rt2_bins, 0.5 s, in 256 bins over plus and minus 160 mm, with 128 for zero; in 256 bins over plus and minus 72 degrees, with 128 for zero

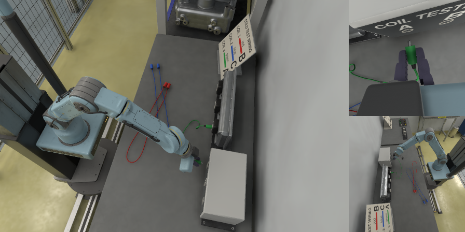R 715 -90 118, 56 0 -83, -1 -100 -1, 15. Base. Camera 684 -445 1061, -10 50 -86, 98 19 0

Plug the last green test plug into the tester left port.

0 140 130 101 128 128 128 253 128 128 128
